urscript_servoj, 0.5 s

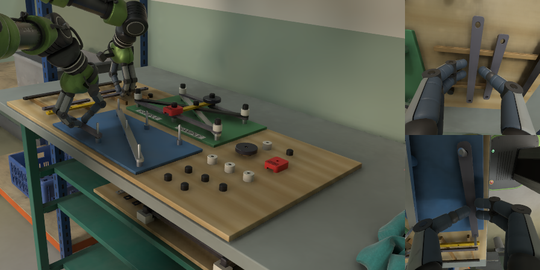R joints -40 -19 101 -28 -50 -125, 342 -38 43, 0 10 -99, -100 1 0, 6, tips 0 -12 128, 12 12 131, -12 12 131. L joints -14 31 39 -39 -83 -66, 600 165 38, 0 0 -100, 0 100 0, 21, tips 0 19 145, 12 -18 147, -12 -18 147. Torso joints 817. Base. Camera -155 -964 429, 65 66 -37, 72 -69 4
servoj([-0.7066, -0.3275, 1.7548, -0.4934, -0.8743, -2.1800]) # right
rq_move(242) # right
set_thumb([0.000, -0.012, 0.128]) # right
set_index([0.012, 0.012, 0.131]) # right
set_middle([-0.012, 0.012, 0.131]) # right
servoj([-0.2406, 0.5403, 0.6737, -0.6841, -1.4444, -1.1591]) # left
rq_move(213) # left
set_thumb([0.000, 0.019, 0.145]) # left
set_index([0.012, -0.018, 0.147]) # left
set_middle([-0.012, -0.018, 0.147]) # left
set_torso([0.817])
set_base([0.000, 0.000, 0.0000])

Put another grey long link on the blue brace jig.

servoj([-0.7054, -0.3224, 1.7289, -0.5015, -0.8553, -2.1662]) # right
rq_move(255) # right
set_thumb([0.000, 0.002, 0.119]) # right
set_index([0.012, 0.001, 0.126]) # right
set_middle([-0.012, -0.001, 0.122]) # right
servoj([-0.2411, 0.5559, 0.6301, -0.6862, -1.4225, -1.1412]) # left
rq_move(214) # left
set_base([0.000, 0.000, 0.0003])
